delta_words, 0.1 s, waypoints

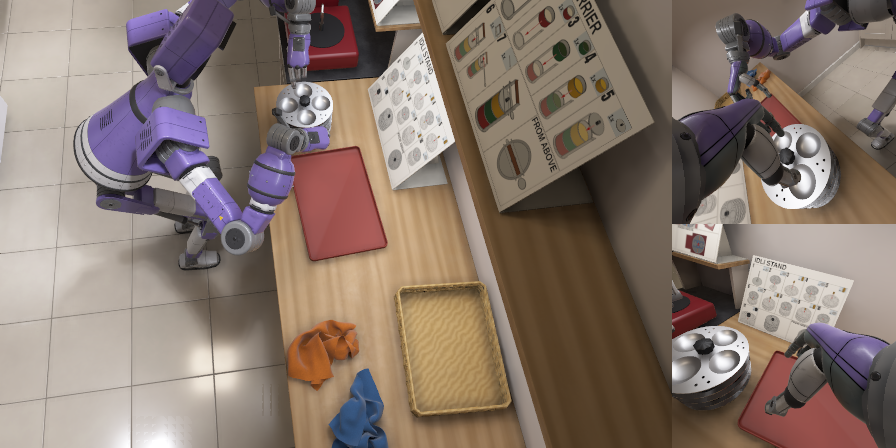R 21 1358 933, -11 91 39, 96 0 27, 52, tips 14 1 125, 15 92 126, 6 44 74, -10 40 66. L -37 1323 1149, 1 100 0, -1 0 100, 40, tips 15 -9 124, 15 -84 125, 6 -43 74, -10 -40 66. Base. Camera 1551, 6 90 44, 100 -7 0

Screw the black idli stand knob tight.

R right 0 tipaway 0 close 1t500501500i500500500m500500500r500500500 L left 13 up 4 away 3 ccw 5t500500500i500500500m500500500r500500500 B500500500
